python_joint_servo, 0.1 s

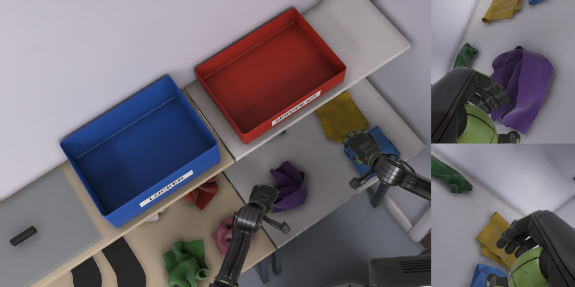R joints 6 39 -19 120 8 -68 41, 480 -271 110, 24 -4 -97, 96 -10 24, 37, tips 15 21 125, 21 73 126, 4 73 125, -12 73 122, -28 75 109. L joints 51 31 -68 91 59 -52 -3, 497 37 68, 1 -2 -100, -55 83 -2, 39, tips 15 -20 125, 22 -74 126, 4 -74 126, -12 -74 122, -28 -77 109. Torso joints 470. Base. Camera 52 321 1932, 36 -13 -92, -55 -83 -10
right.servo_j([0.104, 0.679, -0.324, 2.098, 0.135, -1.187, 0.719])
right.gripper.move(0.037)
right.move_thumb(0.015, 0.021, 0.125)
right.move_index(0.021, 0.073, 0.126)
right.move_middle(0.004, 0.073, 0.125)
right.move_ring(-0.012, 0.073, 0.122)
right.move_little(-0.028, 0.075, 0.109)
left.servo_j([0.885, 0.534, -1.195, 1.592, 1.026, -0.903, -0.052])
left.gripper.move(0.039)
left.move_thumb(0.015, -0.020, 0.125)
left.move_index(0.022, -0.074, 0.126)
left.move_middle(0.004, -0.074, 0.126)
left.move_ring(-0.012, -0.074, 0.122)
left.move_little(-0.028, -0.077, 0.109)
torso.move(0.470)
base.move(0.000, 0.000, 0.000)

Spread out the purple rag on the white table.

right.move_thumb(0.015, 0.022, 0.124)
left.servo_j([0.881, 0.502, -1.212, 1.538, 1.043, -0.895, -0.100])
left.move_index(0.021, -0.074, 0.126)
left.move_ring(-0.012, -0.075, 0.122)
